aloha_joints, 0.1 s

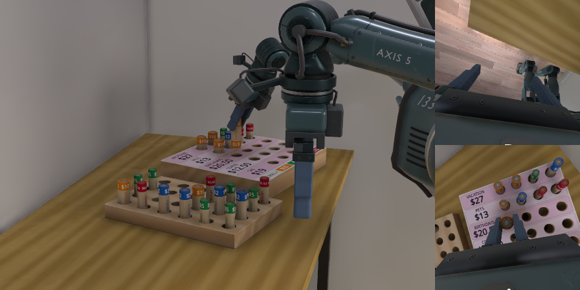R joints 115 72 -110 109 72 -81 -112, 497 -410 128, 41 -25 -88, -51 -86 0, 24. L joints 10 117 11 104 122 -102 18, 328 432 264, 0 0 -100, 0 -100 0, 110. Torso joints 259. Base. Camera 328 1312 583, 12 -95 -28, -99 -13 0
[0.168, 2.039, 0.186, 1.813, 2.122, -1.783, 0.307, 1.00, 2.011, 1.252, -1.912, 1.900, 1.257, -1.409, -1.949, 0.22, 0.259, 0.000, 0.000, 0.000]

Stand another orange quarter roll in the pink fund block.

[0.169, 2.039, 0.186, 1.814, 2.122, -1.784, 0.307, 1.00, 2.005, 1.252, -1.913, 1.904, 1.251, -1.404, -1.943, 0.00, 0.259, 0.000, 0.000, 0.000]
